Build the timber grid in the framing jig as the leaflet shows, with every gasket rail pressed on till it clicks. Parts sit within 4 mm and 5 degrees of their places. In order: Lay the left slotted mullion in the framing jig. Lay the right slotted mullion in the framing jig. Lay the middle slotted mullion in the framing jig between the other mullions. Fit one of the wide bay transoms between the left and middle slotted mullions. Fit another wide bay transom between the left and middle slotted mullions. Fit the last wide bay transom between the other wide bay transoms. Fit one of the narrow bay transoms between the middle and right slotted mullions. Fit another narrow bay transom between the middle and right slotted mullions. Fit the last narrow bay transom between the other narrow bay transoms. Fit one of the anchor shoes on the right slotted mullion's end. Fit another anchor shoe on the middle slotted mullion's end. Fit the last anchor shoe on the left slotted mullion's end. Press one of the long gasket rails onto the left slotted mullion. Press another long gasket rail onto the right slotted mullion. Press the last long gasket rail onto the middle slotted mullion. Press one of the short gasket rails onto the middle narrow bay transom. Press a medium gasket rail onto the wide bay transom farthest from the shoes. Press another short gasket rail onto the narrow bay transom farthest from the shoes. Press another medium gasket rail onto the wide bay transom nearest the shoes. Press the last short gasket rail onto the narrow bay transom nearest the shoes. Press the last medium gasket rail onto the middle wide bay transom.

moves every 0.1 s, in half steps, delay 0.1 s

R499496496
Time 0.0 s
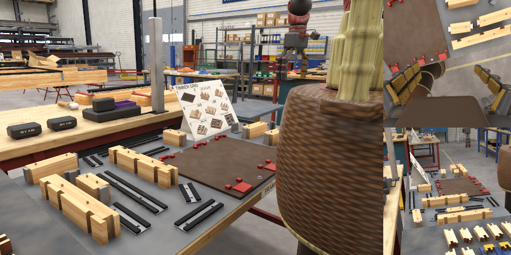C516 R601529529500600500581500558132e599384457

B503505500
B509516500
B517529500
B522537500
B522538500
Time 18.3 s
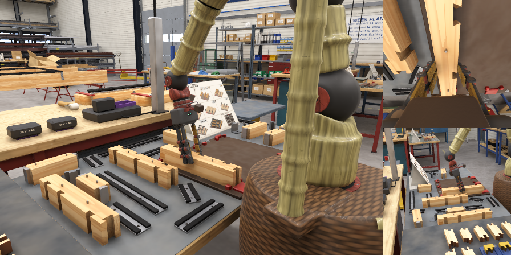C516 R500593480521596482567499575050e532445445

hold
hold
R502494500
R500480500500500502500
R498460498500500502494
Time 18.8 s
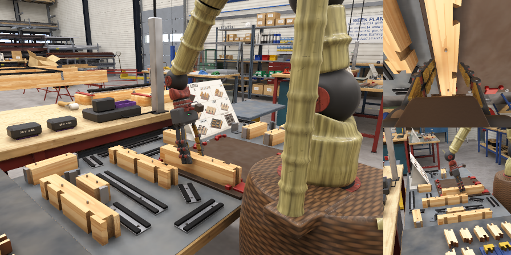C516 R500592480521596482567499575063e532445445

R490434489
R476422478
R451436460502500502500
R430460443503500504500
R418480433505500505500
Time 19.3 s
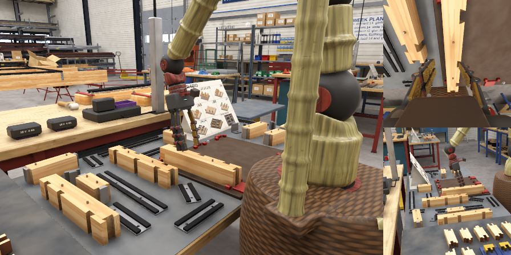C516 R494578475520597483567499575062e536437437

R416488431505500507500
R417494431506500509500
R418496433504500510500
R417496431504498510500
R416496431506498509500
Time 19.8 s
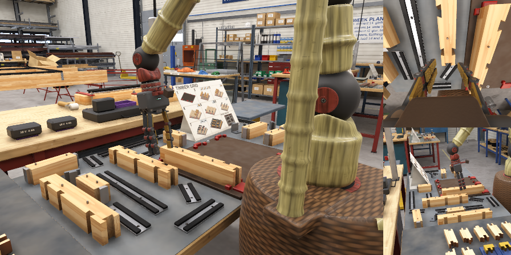C516 R472575458515598489566499575057e529437427

R417498431506500509500
R416498431506500509500
R416498431504500510500
R416498431504500510500
R417500431506500511500
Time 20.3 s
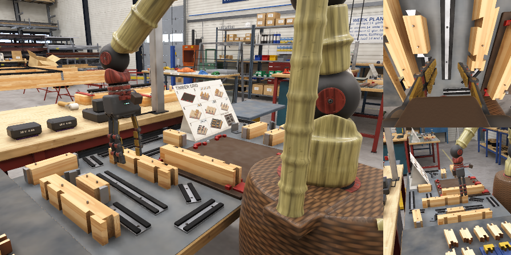C516 R449575440508599494566499575057e521439418

R417500431506498511500
R416504431506498509500
R418510435503500508500
R427520439503500506500
R441528451
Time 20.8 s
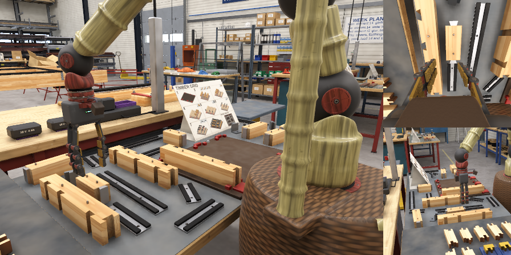C516 R427576422502600500565499576057e510444410

R467532471
R490530489
R504516499
hold
R502496500
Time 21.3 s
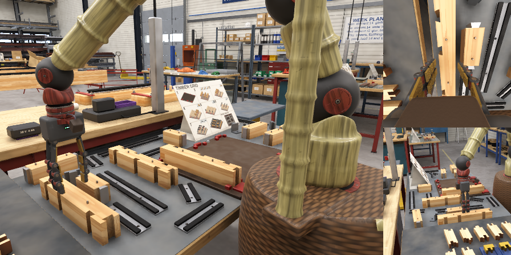C516 R419584415501600501565499576057e502451407

hold
hold
hold
R504496501
R506496501
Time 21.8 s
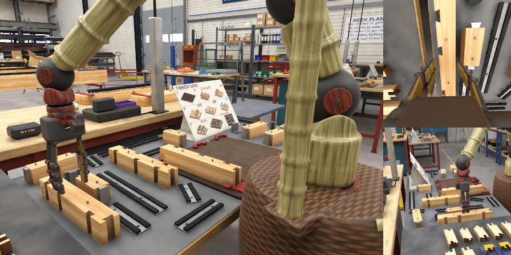C516 R419584415501600500565499576057e502451407

hold
hold
R504500499
R506512497498500502500
R508528497
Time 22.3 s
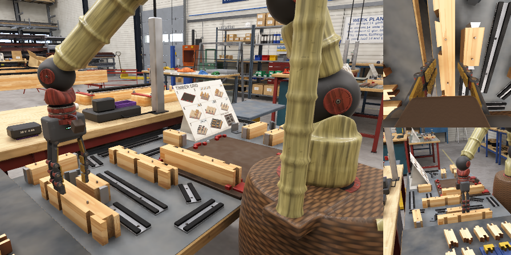C516 R419584415500600500565500576057e502451407

R506540497
R502544498
R502538498
R504528499
R504512499500498502500
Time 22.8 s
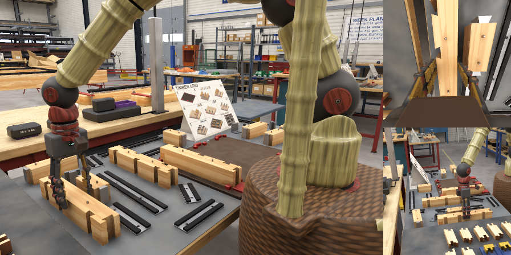C516 R420595415500600500565500576057e499456408

hold
hold
R504496499500500500480
R502496500
hold
hold
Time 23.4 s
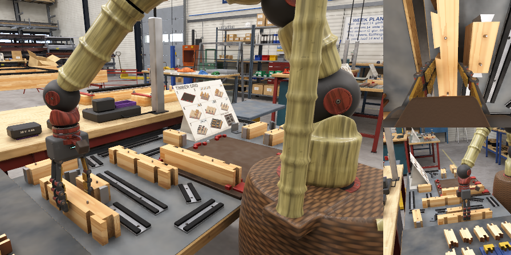C516 R420597415499600500564501577057e498457408

hold
hold
hold
hold
hold
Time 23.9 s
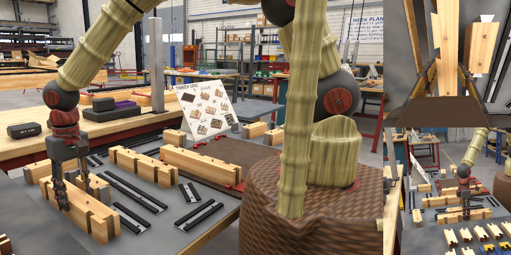C516 R420597415499600500564501576049e498457408

hold
hold
hold
R504476501
R504450501
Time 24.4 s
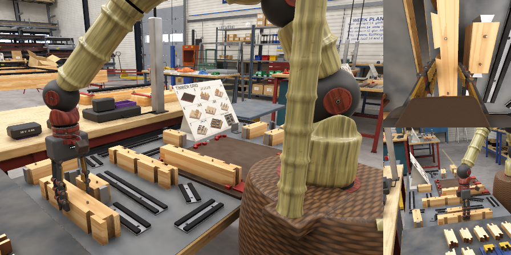C516 R420597415500600500564500577049e498456408

R503414504
R512394510
R531394527
R552410546
R571436563
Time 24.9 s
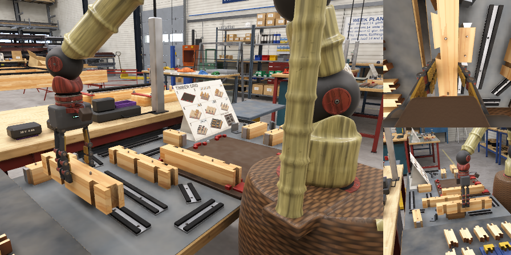C516 R424575418499600500564501577049e508446408

R581456572500502498500
R585476575
R586486577
R588492577
R590494576
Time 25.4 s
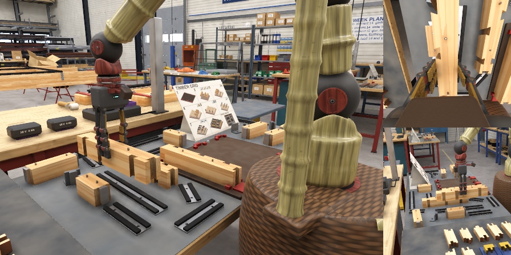C516 R445568438499600499565501576049e524436414

R590494576502500498500
R588494579
R588494579
R590494576502502498500
R590494576
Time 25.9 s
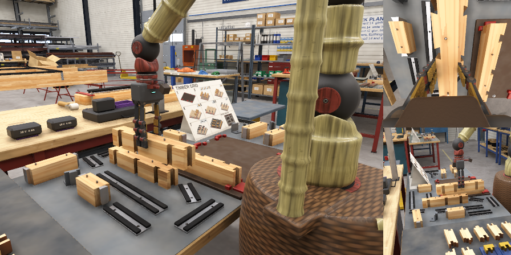C516 R468568458500600499565501576049e537431420

R588494579
R588496579500500498500
R588496579
R588494579
R590494578
